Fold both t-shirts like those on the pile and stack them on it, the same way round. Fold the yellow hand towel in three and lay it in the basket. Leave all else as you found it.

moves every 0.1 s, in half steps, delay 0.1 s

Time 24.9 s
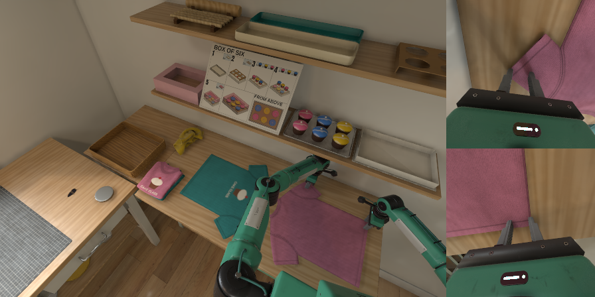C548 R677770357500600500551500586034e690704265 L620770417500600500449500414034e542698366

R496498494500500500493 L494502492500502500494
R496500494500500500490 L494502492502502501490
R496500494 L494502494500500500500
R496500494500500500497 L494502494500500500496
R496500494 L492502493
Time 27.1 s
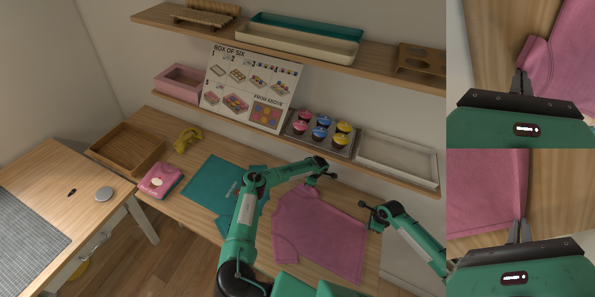C548 R675767354506599510551488585005e695704258 L617764413506599511449512415003e527696372

R495480490516500490500e513490479 L484456473513500492500
R492478487516500490500 L476454465516500490500
R490480484516500490500 L471454455516500489500
R487482483518500491500 L464458444516500489500
R486484479518500489500 L460462436518500489500e439486507
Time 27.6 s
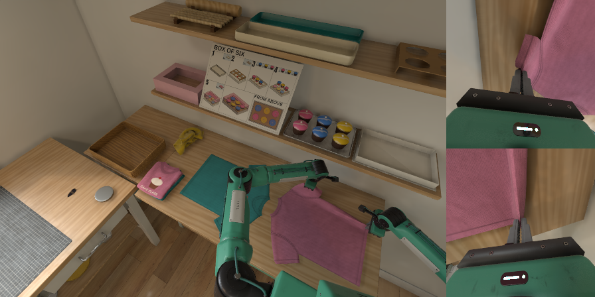C548 R674763351514596524549472583005e698702251 L613753405514596524451528418003e513692376

R485486476518500489500 L454472428518500489500e437488505
R485488476518500489500 L452480423518500489500
R485492476518500489500 L451492420516500489500
R483496475518500489500 L450502422516500490500
R485500476516500489500 L453512425516500490500
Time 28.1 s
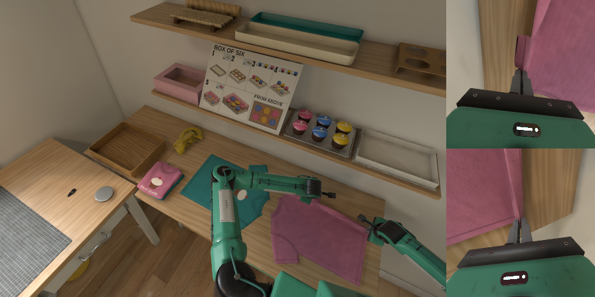C548 R670760346523589539545455577005e701703242 L602746386524589539455546424003e496690376

R486504479516500490500 L458520431516500490500
R489506482516500490500 L463528441516500490500
R490506484514502490500 L468532449515500492500
R492508487513500492500 L475534460513500494500e492526493
R493508489511500493500 L481534468511500493500e496524492
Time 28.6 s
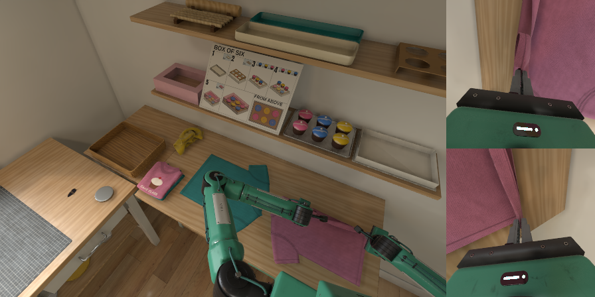C548 R667761341531580551541440569005e702706236 L592752369531580551459560431003e488697374

R496508492510500495500 L487532477511500493500
R496506494510500495500 L489530482510500495500
R497508495508500494500 L491528489508500496500
R497508495506500496500 L494526492508500496500
R499506497506500496500 L496524494508500496500
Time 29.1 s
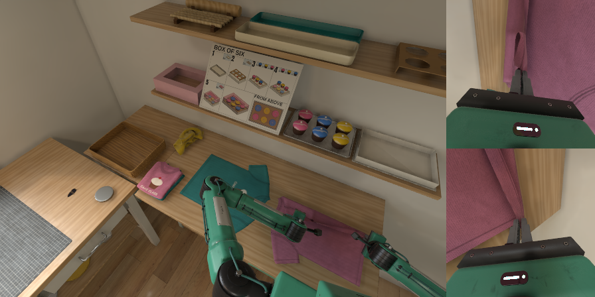C548 R666763339535574558538432563005e702710232 L588760364535574558462567437003e487704372

R498502499506500496500 L497518497506500496500
L499510497
R498500499502500501500
hold
L498498499
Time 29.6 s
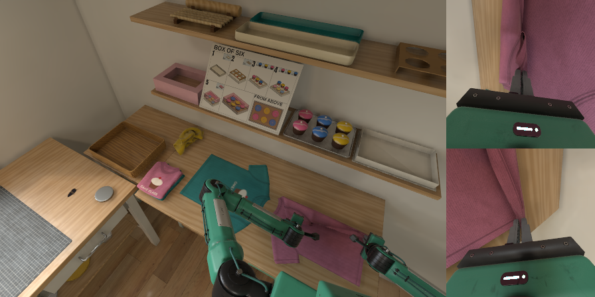C548 R666765339536571561536429561005e701711232 L588764363536571560464570439003e486707371

hold
hold
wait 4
R497496497500500500507 L499498497502500501510
R496494494500500500519 L497496495500500500521
R496494492 L496496492
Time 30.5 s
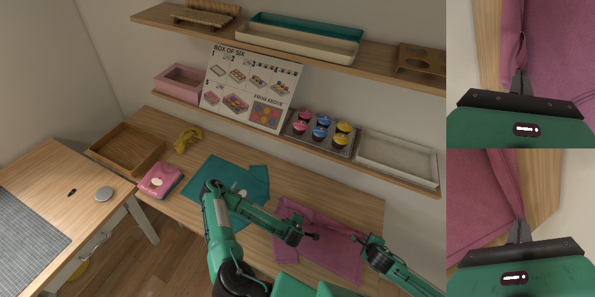C548 R666765339536571561536429561007e701711231 L588764363536571561463571439007e486707371

R495494490 L492496491
R490496486 L490498486
R487496481 L487498481
R484498473 L484498473
R481496468e503496491 L481496468
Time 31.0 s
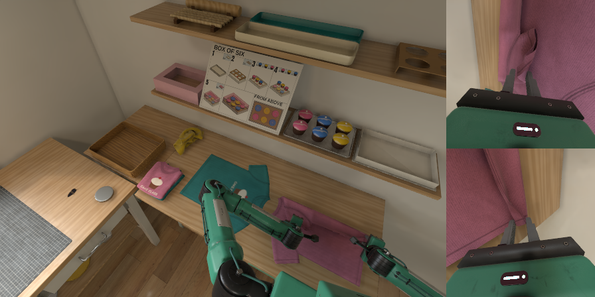C548 R664764336536571561536429561024e701711230 L586764360536571560464570439024e486708370

R480496466 L478496463
R478496465498500499504 L477496463500500500504e501504498
R475494462490500505500 L475492462492500506500
R475486460482500511500 L475486460482500511500
R474476458479500514500 L474478458477500513500
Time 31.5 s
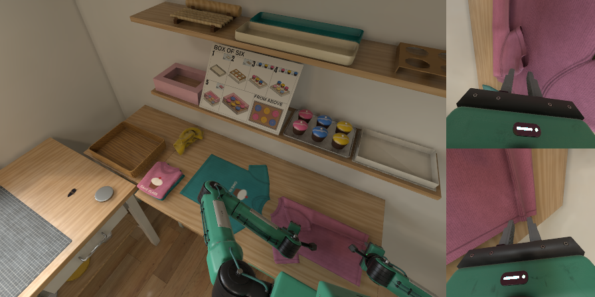C548 R659763327535573559537432563028e702711227 L581763351535573559463569438028e485709370

R472472457476500515504 L471474455476500515504
R471470455476500515500 L470470452476500515500
R471470455477500513500 L470472452476500515500
R473476455475500513500 L471478455476500515500
R474482458474500515500 L472484457476500515500e504482506
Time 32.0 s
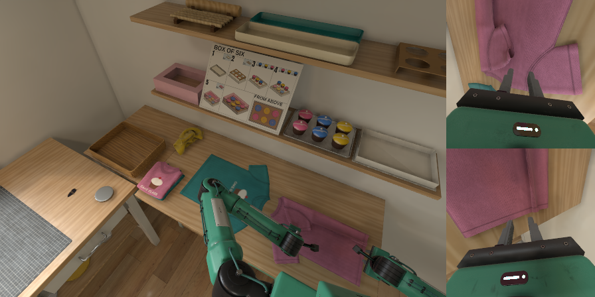C548 R652756316525587542545451575032e704705227 L574756340525587542455549425032e485705371

R473492460476500515500 L473490461478500516500
R475496462479500514503 L477496463479500514503
R477500463477500513500 L476500465477500513500
R476500465477500513500 L475502467477500513500
R477502467477500513500 L477502469477500513500
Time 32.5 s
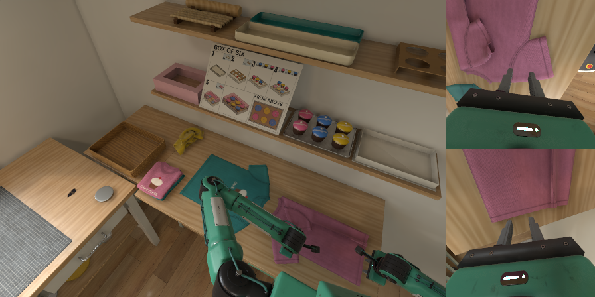C548 R646754306513596523549474583035e705703228 L568754330514597522450526417035e485703372

R477502467477500513500e502496507 L478504470479500514500
R480504466477500513500e503494505 L478504470479500514500
R481504468479500514500 L480504472479500514500
R487502481 L487502483487500508500
R494500492495500503500 L496500494495500503500
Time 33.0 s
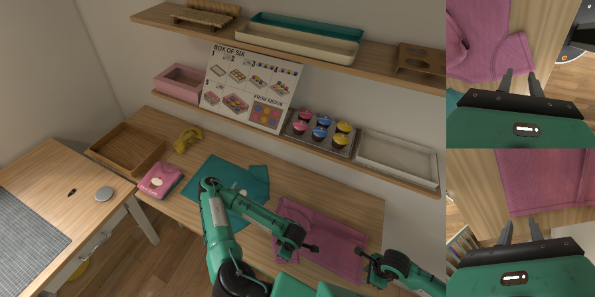C548 R641755298502600502551497586035e705702229 L562755322501600503449503414035e483703371

hold
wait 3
L499500497
L501500498
hold
hold
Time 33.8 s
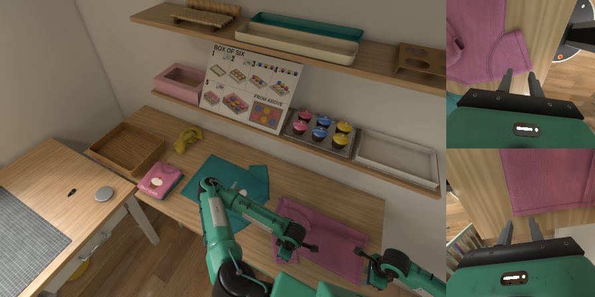C548 R640755297500600500551500586035e705702230 L562756322500600500449500414035e483704371

hold
R496518499500500500497 L496518494
R494536498500500500494 L493536489
R494544498 L491544489
R494538498 L494538492500500500497
R495532496 L494534494
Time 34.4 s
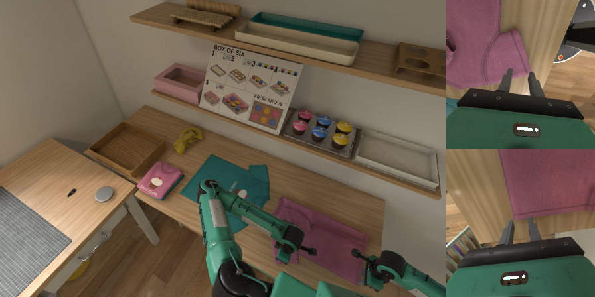C548 R640761297500600500551500586029e704705229 L561762320500600500449500414035e483707370

R497526497 L496528494
R498522499 L497522495
R498520499500500500497 L499518497
R498514499 L499514497
R498510499 L499512497
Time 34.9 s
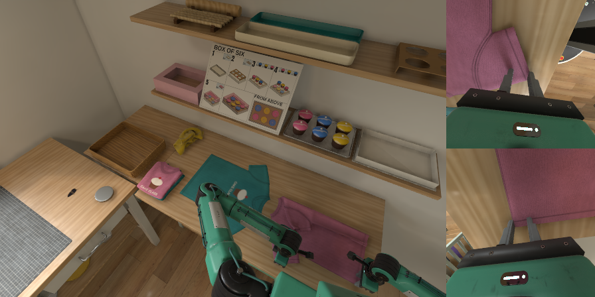C548 R639769297500600500551500586026e703708229 L560769319500600500449500414032e482711368

hold
R499502497
hold
hold
R500502500499500502495 L500506500500500500495
R501502503499500502490 L501506503500500500490
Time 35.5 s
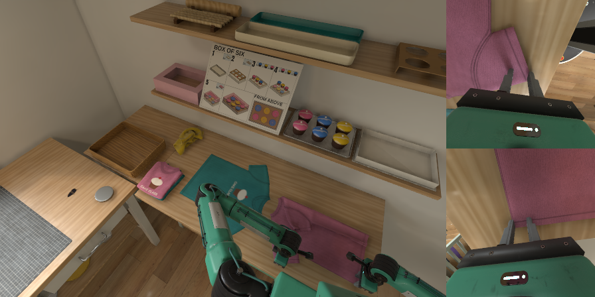C548 R639770297501600500551500586026e703709229 L560769319500600500449500414031e481711368

R503502505 L503506505
R503502505500500500493 L502506507502500501492
R503502505 L504506508
R503502505500500500497 L502506507500498500495
R503502505 L502506507
